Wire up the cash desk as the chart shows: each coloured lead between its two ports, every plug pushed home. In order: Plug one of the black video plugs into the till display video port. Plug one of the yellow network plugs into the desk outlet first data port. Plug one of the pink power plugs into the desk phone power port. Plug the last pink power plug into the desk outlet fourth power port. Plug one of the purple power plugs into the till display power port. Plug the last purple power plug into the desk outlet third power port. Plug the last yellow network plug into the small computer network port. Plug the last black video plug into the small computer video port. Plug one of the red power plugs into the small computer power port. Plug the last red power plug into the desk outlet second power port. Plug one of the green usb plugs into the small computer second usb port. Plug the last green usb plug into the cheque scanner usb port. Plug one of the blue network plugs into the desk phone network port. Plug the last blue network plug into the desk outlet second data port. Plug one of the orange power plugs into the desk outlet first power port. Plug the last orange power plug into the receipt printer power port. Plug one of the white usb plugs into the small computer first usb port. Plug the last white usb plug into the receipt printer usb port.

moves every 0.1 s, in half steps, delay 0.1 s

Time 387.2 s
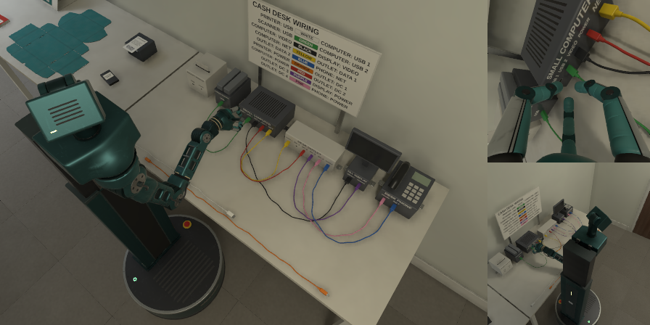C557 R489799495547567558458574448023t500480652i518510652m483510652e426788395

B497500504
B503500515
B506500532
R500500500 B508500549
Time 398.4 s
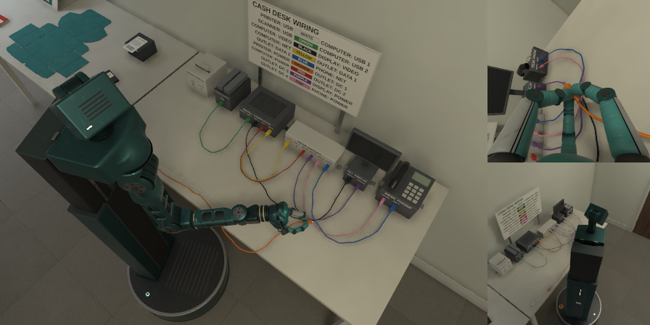C557 R552797375589546500455589501001t500499646i511506651m489506651e427793375

R480500606498460502500i476489483m525489483
R480500606498460504500i476490483m525489483
R480500606496462503500i475489483m525489483
R480498606495462505500i475490483m525489483
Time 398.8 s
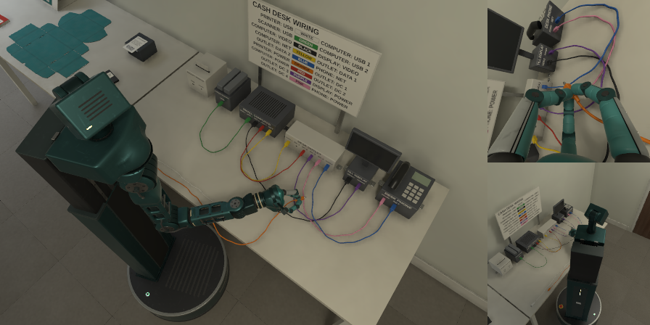C557 R548797395586546520456589488001t500499646i511506651m489506651e425793375

R480498606495460505500t500501500i475490484m525490483
R480498606495460507500i475490484m525490483
R482498607495462507500i475490483m525490483
R484500607493464509500i475490482m526490482
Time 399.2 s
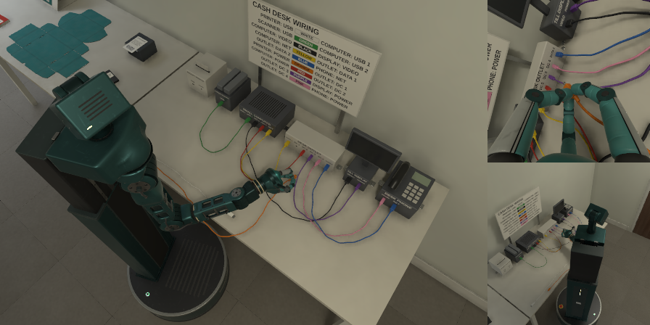C557 R543797421574551544458586470001t500498646i511506651m489506651e429793376

R489504605491466511500i474490482m526490482
R503516601490468517500i475490483m526490483
R516528593487472521500i475490483m525490482
R525534570490482517500i475490483m526490483
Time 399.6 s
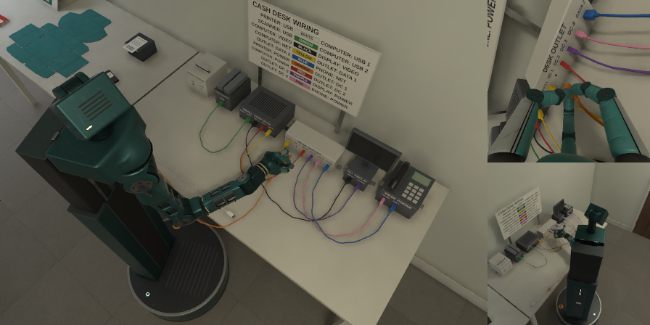C557 R540799444557560556460580455001t500498646i511506651m489506651e440791381

R526532546i475490483m526490483
R519522523499498504500i475490483m526490483
R509508509i475490483m526490483
R504502501i475490483m526490483
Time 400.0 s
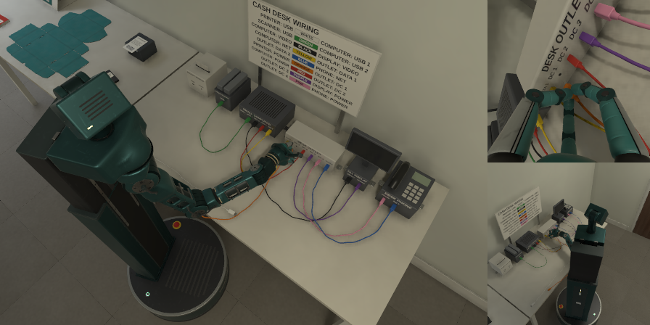C557 R545806455547567558458574448001t500498646i511506651m489506651e450788387

R502500500i474490483m526490482
Ri474490483m526490482
Rt500501500i474491483m526490482
Rt500500501i474491482m526490482
Ri474491482m526490482
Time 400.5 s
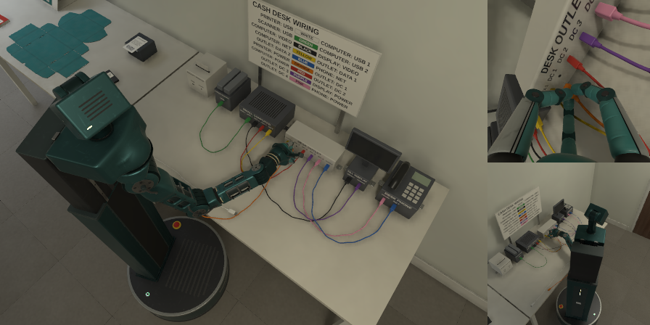C557 R545806456547567558458574448001t500498646i511506651m489506651e451787387

Ri474491483m526490482
Ri474491483m526490482
Ri474491483m526491482
R505500505504498497500i474491482m526491482
R513500508509498493500i474491482m527491482
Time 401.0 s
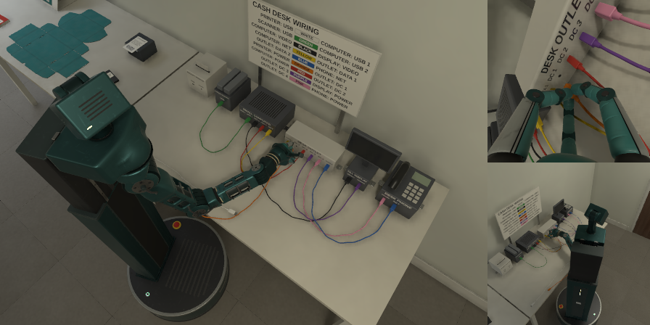C557 R545806456547567558458574448001t500498647i511506651m489506651e451787387

R515500508507498495500i474491482m527491482
R509500505i474491482m526491482
R505500505i474491482m526491482
R503500506i474491482m527491482
